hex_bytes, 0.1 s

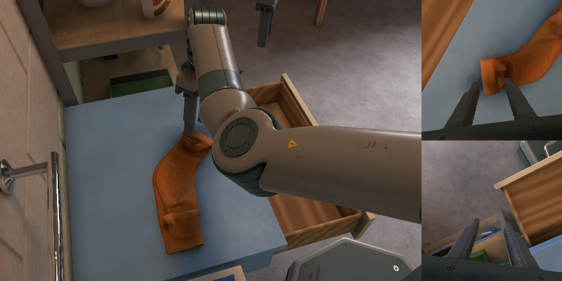R 157 653 899, 0 100 0, -32 0 -95, 50. L -35 684 588, -10 98 -16, -54 -19 -82, 50. Base. Camera 1604, 0 79 62, 100 0 0

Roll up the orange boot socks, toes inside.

8008008008008008009BD8067F287B7F98097E79C3800800800
